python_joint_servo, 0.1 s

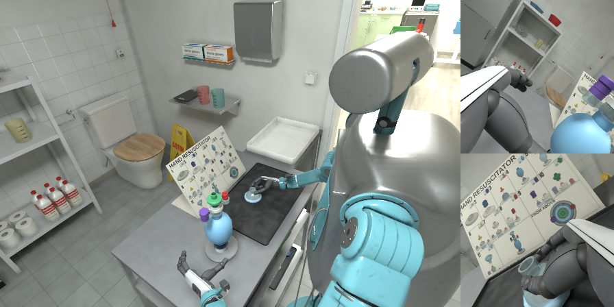R joints 9 19 10 33 -41 57 125, 440 -337 50, 53 83 -18, 84 -54 0, 11, tips 15 29 124, 15 66 125, 6 44 71. L joints 20 46 -57 85 28 21 98, 458 144 178, 18 -97 -18, -98 -18 0, 96, tips 15 25 115, 21 -118 116, 4 -120 117. Torso joints 422. Base. Camera 147 556 936, 34 -75 -57, -93 -37 -7
right.servo_j([0.157, 0.327, 0.180, 0.584, -0.722, 0.986, 2.179])
right.gripper.move(0.011)
right.move_thumb(0.015, 0.029, 0.124)
right.move_index(0.015, 0.066, 0.125)
right.move_middle(0.006, 0.044, 0.071)
left.servo_j([0.341, 0.798, -0.991, 1.487, 0.485, 0.366, 1.717])
left.gripper.move(0.096)
left.move_thumb(0.015, 0.025, 0.115)
left.move_index(0.021, -0.118, 0.116)
left.move_middle(0.004, -0.120, 0.117)
torso.move(0.422)
base.move(0.000, 0.000, 0.000)

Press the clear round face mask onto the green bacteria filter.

right.gripper.move(0.000)
right.move_thumb(0.015, 0.039, 0.121)
right.move_index(0.017, 0.056, 0.122)
right.move_middle(0.006, 0.044, 0.068)
left.move_thumb(0.015, 0.025, 0.116)
